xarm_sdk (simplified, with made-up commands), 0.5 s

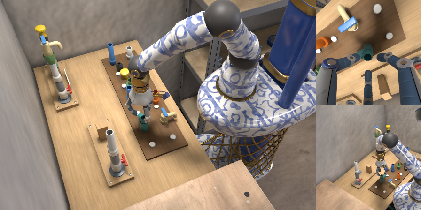R 439 -56 123, -1 1 -100, 88 48 0, 43, tips 0 -30 146, 26 15 146, -26 14 146. Base. Camera 681 648 1091, -25 -58 -78, -91 40 0
arm.set_servo_cartesian([439.2, -55.5, 122.8, -179.8, -0.5, 118.4])
arm.set_gripper_position(258)
arm.move_thumb(0.0, -29.5, 146.3)
arm.move_index(25.6, 14.8, 146.1)
arm.move_middle(-26.0, 14.4, 146.1)
base.move(0.0, 0.0, 0.0)

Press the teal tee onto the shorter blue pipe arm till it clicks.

arm.set_servo_cartesian([439.6, -56.6, 85.7, -179.9, -0.5, 118.5])
arm.set_gripper_position(259)
arm.move_index(25.7, 14.8, 146.1)
arm.move_middle(-26.2, 14.4, 146.1)
base.move(0.1, 0.0, 0.0)
